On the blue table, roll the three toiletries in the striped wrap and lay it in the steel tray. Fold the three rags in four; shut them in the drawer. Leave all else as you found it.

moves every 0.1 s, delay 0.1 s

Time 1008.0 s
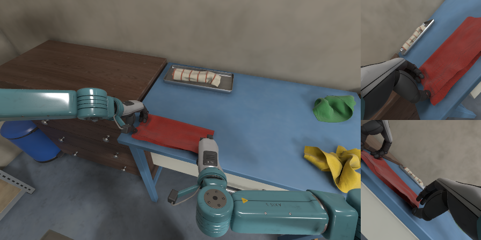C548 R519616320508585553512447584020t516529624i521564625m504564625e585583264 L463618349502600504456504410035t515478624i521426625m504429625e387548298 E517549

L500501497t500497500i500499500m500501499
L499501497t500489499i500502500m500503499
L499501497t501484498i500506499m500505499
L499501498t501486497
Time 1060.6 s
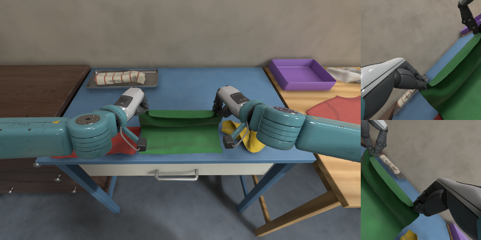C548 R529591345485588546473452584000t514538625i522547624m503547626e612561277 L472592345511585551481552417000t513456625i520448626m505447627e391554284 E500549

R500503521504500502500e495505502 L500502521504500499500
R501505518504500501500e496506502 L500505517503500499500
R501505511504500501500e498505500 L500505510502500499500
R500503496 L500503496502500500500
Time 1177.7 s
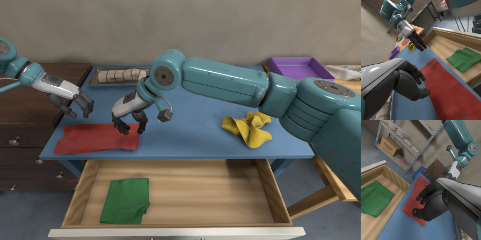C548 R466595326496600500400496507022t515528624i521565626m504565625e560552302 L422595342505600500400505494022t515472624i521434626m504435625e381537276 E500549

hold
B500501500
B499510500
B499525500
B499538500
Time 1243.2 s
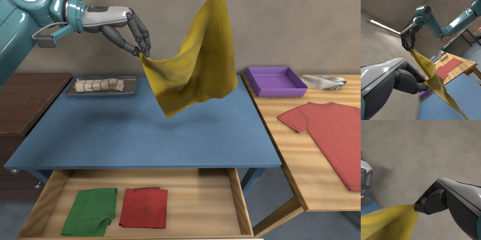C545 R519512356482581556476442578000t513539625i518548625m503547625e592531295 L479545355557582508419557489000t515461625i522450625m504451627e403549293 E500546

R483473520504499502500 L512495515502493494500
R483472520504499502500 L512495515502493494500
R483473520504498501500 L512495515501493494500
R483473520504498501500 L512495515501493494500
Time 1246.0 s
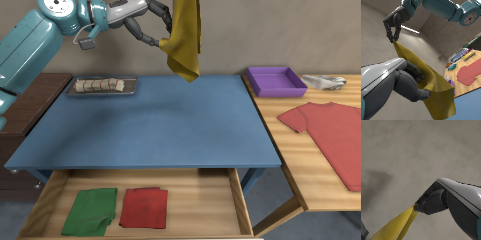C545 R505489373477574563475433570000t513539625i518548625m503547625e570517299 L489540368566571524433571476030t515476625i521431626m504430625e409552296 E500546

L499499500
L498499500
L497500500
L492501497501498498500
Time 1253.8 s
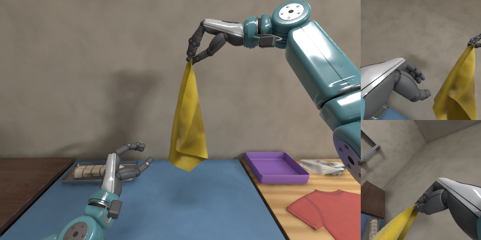C520 R508499369436571530436429530000t512539625i518547624m503548625e566526296 L476562354571499570561550439030t515476625i521431626m504430625e395589271 E500520

hold
hold
hold
L501500500503501501500t500502500i500498500m500499500
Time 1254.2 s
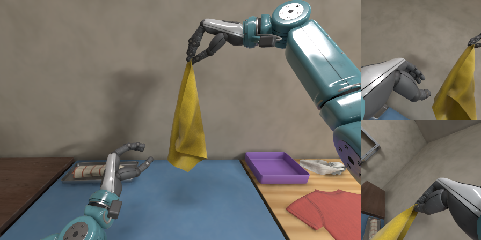C520 R508499369436571530436429530000t512539625i518547624m503548625e566526296 L476562354571499570561550439030t515476625i521431626m504430625e395589271 E500520

L501499501507502502500t500507500i500493500m500493500
L502499502511503503500
L503500502514504503500
L503500502516505504500
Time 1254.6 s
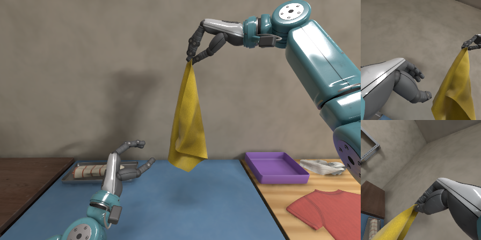C520 R508499369436571530436429530000t512539625i518547624m503548625e566526296 L476562354574493567557559443042t515482625i521425626m504424625e396590270 E500520

L503500502516505504500
L503500502516505504500
L503500502516505504500
L503499503516504504500
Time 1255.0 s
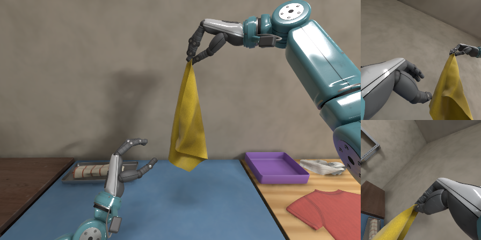C520 R508499369436571530436429530000t512539625i518547624m503548625e566526296 L478561355579483559550574455043t515482625i521424626m504423625e398592271 E500520

L503499502516504504500
L503499502516505505500
L503499502516505505500
L504498503516505504500
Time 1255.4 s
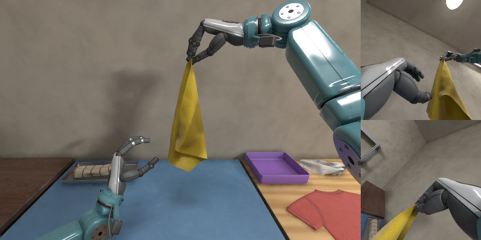C520 R508499369436571530436429530000t512539625i518547624m503548625e566526296 L479561356584475549542586471043t515482625i521424626m504423625e401589275 E500520

L504499503515505504500
L503499503515505504500
L502498503516505504500
L503498503516505504500
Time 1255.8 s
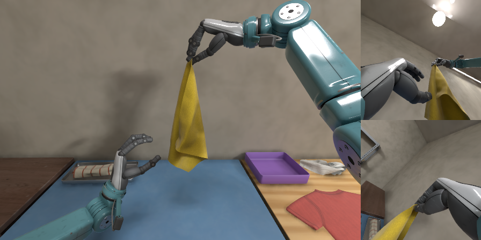C520 R508499369436571530436429530000t512539625i518547624m503548625e567526296 L481560356588470536536593490044t515482625i521424626m504423625e406585282 E500520

L504499503515504504500
L507499503512504502500
L511499503508504500500
L515499503504504498500
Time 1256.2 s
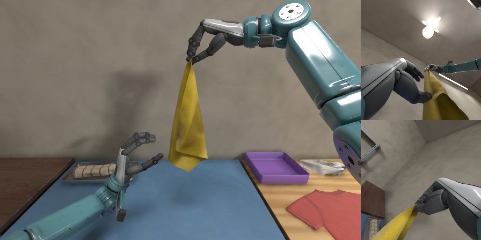C520 R508499369436571530436429530000t512539625i518547624m503548625e567526296 L483560357592468524532595506044t515482625i521424626m504423625e416582289 E500520

L517499504502503496500
L518499504501503495500
L518499505501503495500
L518499505501503496500
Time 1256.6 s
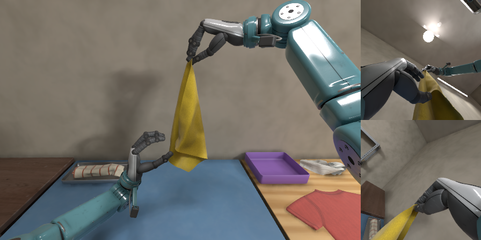C520 R508499369436571530436429530000t512539625i518547624m503548625e566526296 L490559358591462518537592508044t515482625i521424626m504423625e429581292 E500520

L516499503501503496500
L511498502
L505498501e507498501
Le495500501
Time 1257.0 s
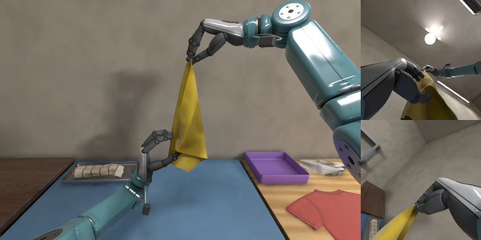C520 R508499369436571530436429530000t512539625i518547624m503548625e566526296 L496558359589458514542591507044t515482625i521424626m504423625e447578294 E500520

L499500501
hold
hold
hold
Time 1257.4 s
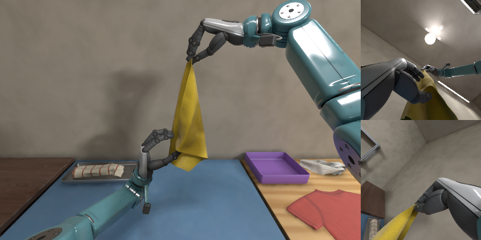C520 R508499369436571530436429530000t512539625i518547624m503548625e566526296 L496558359589458515542591507044t515482625i521424626m504423625e446578294 E500520

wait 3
Lt500493500i500507500m500505500
hold
Lt500494500i500507500m500505500
Lt500495500i500507500m500505500
Lt500495500i500507500m500505500
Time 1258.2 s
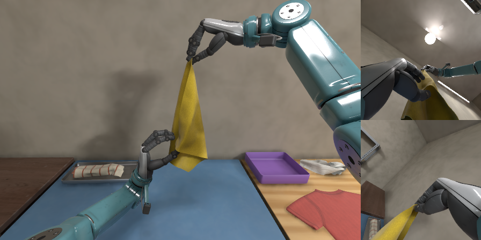C520 R508499369436571530436429530000t512539625i518547624m503548625e566526296 L496558359589458515542591507031t515476625i521431626m504428625e446578294 E500520

Lt500495500i500507500m500505500
Lt500495500i500507500m500505500
Lt500495500i500507500m500505500
Lt500495500i500508499m500505500
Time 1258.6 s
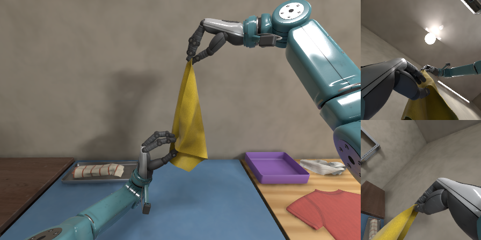C520 R508499369436571530436429530000t512539625i518547624m503548625e566526296 L496558359589458515542591507018t515471625i521439626m504435625e446578294 E500520

Lt500495500i500508499m500505500
Lt500495500i500507499m500505500
Lt500495500i500505500m500506500
Lt500494500i500505499m500506500
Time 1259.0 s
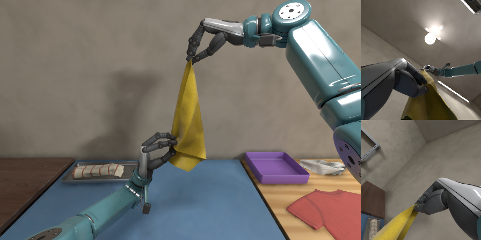C520 R508499369436571530436429530000t512539625i518547624m503548625e566526296 L496558359589458515542591507005t515465625i521449625m504441626e446578294 E500520

Lt500494500m500506500
Lt500492499m500506500
Lt500495499i500502499m500506499
Lt500494498m500502499
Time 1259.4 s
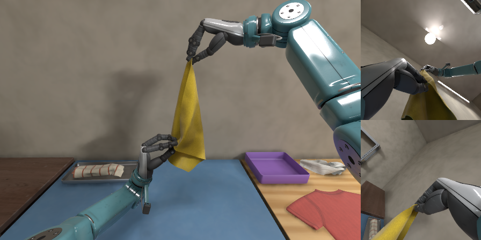C520 R508499369436571530436429530000t512539625i518547624m503548625e566526296 L496558359589458515542591507000t515462626i521450626m504448626e446578294 E500520

Lt501488496i499507497m500503498
Lt502481494i498510496m500505497
Lt502478492i498512495m501506497
hold
hold
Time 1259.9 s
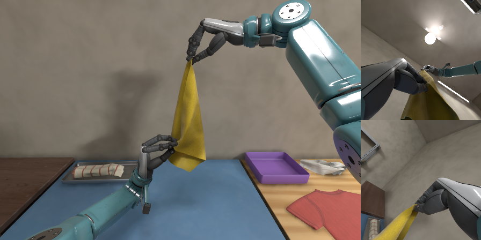C520 R508499369436571530436429530000t512539625i518547624m503548625e566526296 L496558359589458515542591507000t514462626i520452625m504451625e446578294 E500520

hold
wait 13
R507504500501501501500 L499495501499500502500
R515508501501502501500 L497490501499499505500
R524514501501502502500 L495485501499499508500
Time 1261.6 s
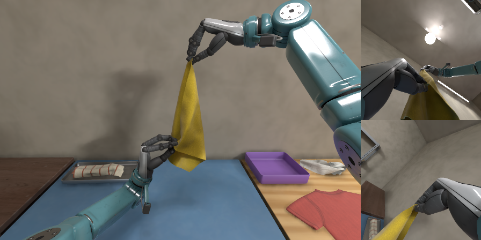C520 R509499369436570531437429530000t512539625i518547624m503548625e568527296 L496557360590459515541591507000t514461625i519452625m505450625e443578295 E500520

R529517501501503503500e530528500 L494480501498499510500
R533519501501503503500 L493477501498498512500
R533519501502503503500 L493477501498498512500
R529520501502503503500 L494478501498499512500
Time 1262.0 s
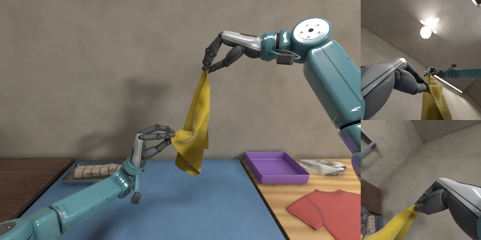C520 R520506370435567535441426532000t512539625i518547624m503548625e579538296 L494550360594472518527596505000t514461625i519451625m505450625e425574295 E500520

R526523501502503503500 L495478502497499512500
R518528499502503503500 L496476502497498512500
R509533498502504504500 L497475502496496513500
R502536498502504505500 L498474501496496514500
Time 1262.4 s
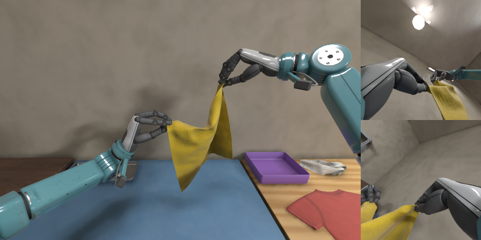C520 R531516370434563540446422532000t512539625i518547624m503548625e588552294 L492541361597490521510599502000t514461625i519451625m505450625e413565294 E500520

R500537498503504505500 L498474501496496514500
R500538498503504504500 L499474502496496514500
R500538498503504504500e508535485 L499474502496496514500
R500538498503504504500 L499474502496496514500
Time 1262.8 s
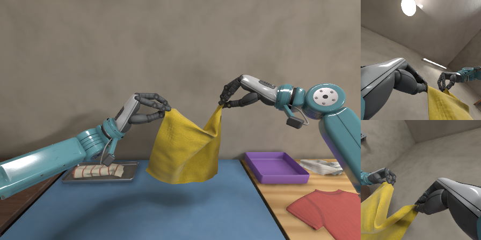C520 R532531369433557547453418532000t512539625i518547624m503548625e593569289 L491531362596511526489599496000t514461625i519451625m505450625e405552292 E500520

R500537498502503504500 L499475502496496514500
R500531498502503503500 L499479502497497511500
R500522499502502503500 L500485501498497508500
R500512500 L500492501
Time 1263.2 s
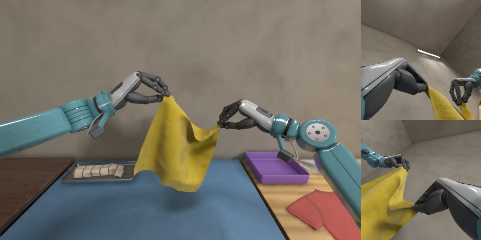C520 R532546369432551553459414531000t512539625i518547624m503548625e594582282 L490521363590530530471595490000t513461625i519451625m505450625e402538290 E500520

R499504500500500500500
hold
hold
hold
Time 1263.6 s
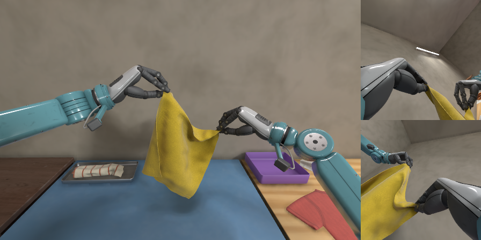C520 R532549369432550554461413531000t512539625i518547624m503548625e594585281 L490519363589534531468594489000t513461625i519451625m505450625e402535289 E500520

hold
hold
hold
Le501490498
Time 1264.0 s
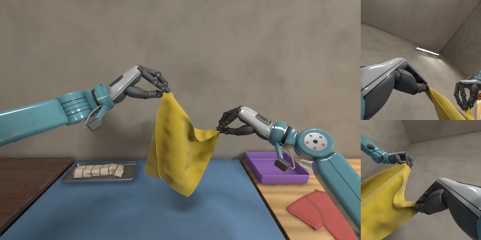C520 R532549369432550554460414531000t512539625i518547624m503548625e594585281 L490519363589534531468594489000t513461625i519451625m505450625e402535289 E500520

Le502483497
L500499499e503481497
Re500500500 Le504482497
Re499499500 L500499500500500501500e506481497
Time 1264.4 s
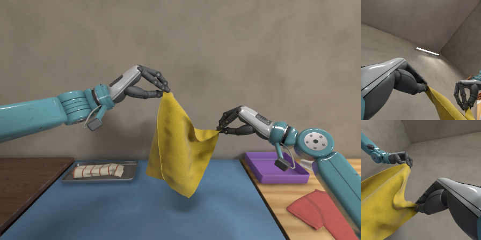C520 R532549369432550554460414531000t512539625i518547624m503548625e594584281 L490519363589534531468594489000t513461625i519451625m505450625e402529288 E500520

Le507482497
Rt504516494i502492497m501498498 Le506486498
R501500500t503503498i502503500m501508500
R501499500t502489499i502517502m500520501 L500499500
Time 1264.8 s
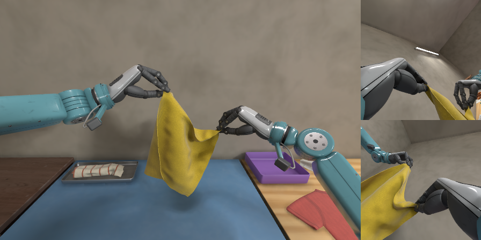C520 R532549369432550554460414531000t513539625i519547624m503548625e594585281 L490519363588534531467594489000t513461625i519451625m505450625e405522287 E500520

Rt502486499i501522501m501516500
Rt502485500i501521499m500513500
Rt501492500i501510499
Rt500498500i500503500
